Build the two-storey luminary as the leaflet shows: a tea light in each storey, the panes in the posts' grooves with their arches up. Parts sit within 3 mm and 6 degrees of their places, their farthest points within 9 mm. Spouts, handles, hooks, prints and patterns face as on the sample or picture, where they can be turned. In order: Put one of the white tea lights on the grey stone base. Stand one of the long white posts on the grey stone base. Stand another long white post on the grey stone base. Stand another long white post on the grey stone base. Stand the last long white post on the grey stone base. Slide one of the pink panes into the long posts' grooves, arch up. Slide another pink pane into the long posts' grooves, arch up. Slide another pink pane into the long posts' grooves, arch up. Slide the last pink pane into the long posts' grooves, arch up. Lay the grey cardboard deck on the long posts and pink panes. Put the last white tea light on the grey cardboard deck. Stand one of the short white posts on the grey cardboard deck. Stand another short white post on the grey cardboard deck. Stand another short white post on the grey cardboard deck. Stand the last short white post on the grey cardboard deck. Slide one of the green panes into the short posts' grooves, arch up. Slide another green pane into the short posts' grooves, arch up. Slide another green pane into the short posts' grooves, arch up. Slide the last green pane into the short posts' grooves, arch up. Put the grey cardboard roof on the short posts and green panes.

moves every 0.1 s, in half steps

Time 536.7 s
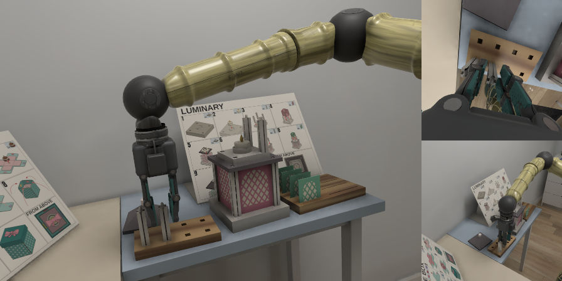C511 R469561391500600500597500525030e581482426

R500500500500500500477
hold
hold
hold
hold
hold
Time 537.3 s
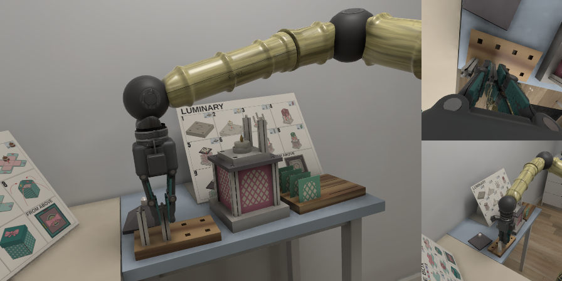C511 R469561391500600500597500525015e581482426

R500490500
R501480498
R501472498
R502464501
R508448507
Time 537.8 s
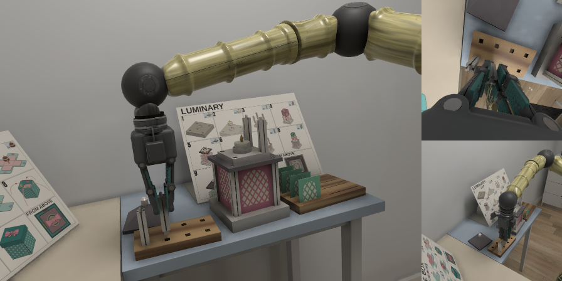C511 R469553391500600500597500525015e582479425

R517436518
R534434538498496499500
R552440558498494499500
R560442570500494500500
R563442569500494500500
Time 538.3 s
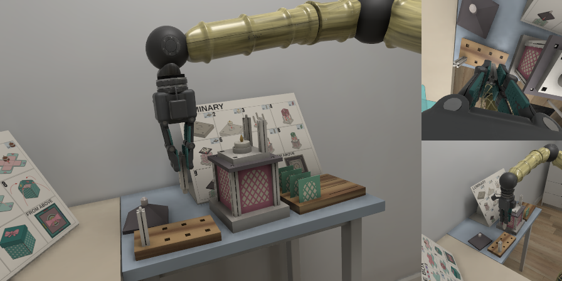C511 R481536404499600500596501529015e597473428

R562440566501494498500
R563440569501494498500
R563442569
R559446567500496500500
R550454557501494498500
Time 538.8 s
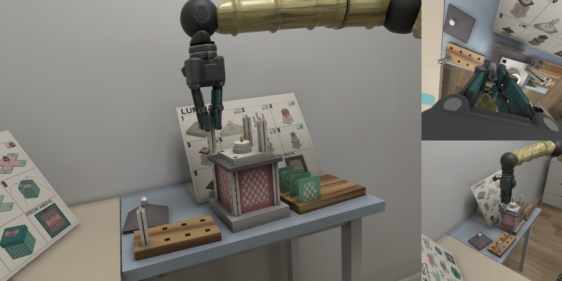C511 R498520423499600500594501534015e617469431

R538468544501496498500
R522494526
R509512510
R503512503
R500504500
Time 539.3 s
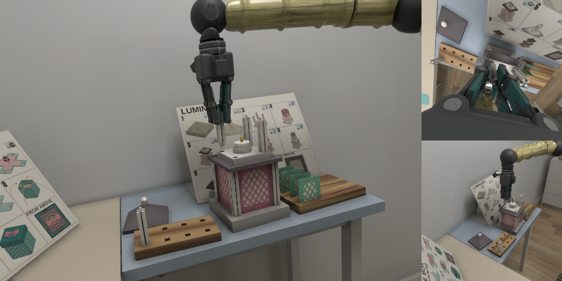C511 R503519428500600500594500535015e623469431

hold
hold
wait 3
R500508500
R498516499
R498518499
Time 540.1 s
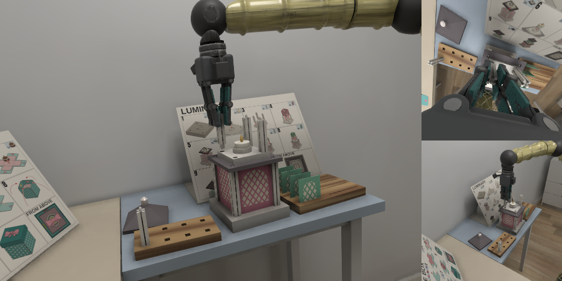C511 R503521428500600500594500535015e622470432

R498516499
R500512500
R500508500
hold
hold
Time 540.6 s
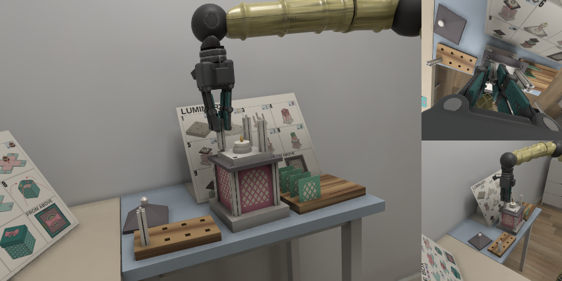C511 R503524428500600500594500535015e622471432

hold
R500512500
R500518500
R500520500
R500518500
hold
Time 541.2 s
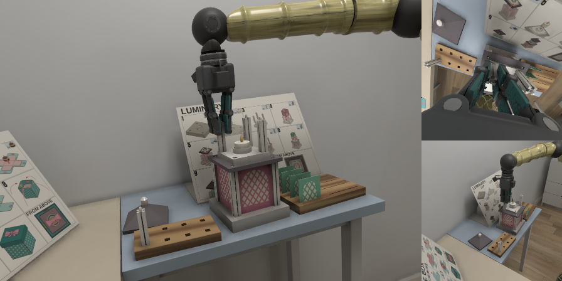C511 R503526428499600500594501535015e623472432

hold
R500506500
R500502500500500500515
R500500500
hold
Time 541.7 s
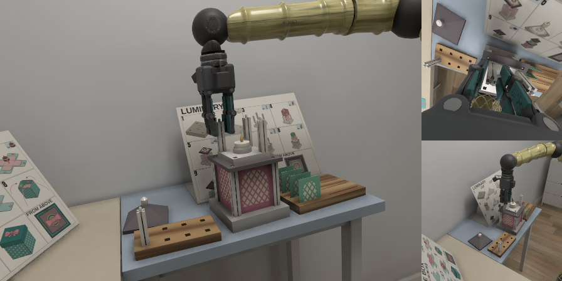C511 R503526428499600500594501535030e623472432

hold
hold
hold
R500488500
R500470500
R499446497
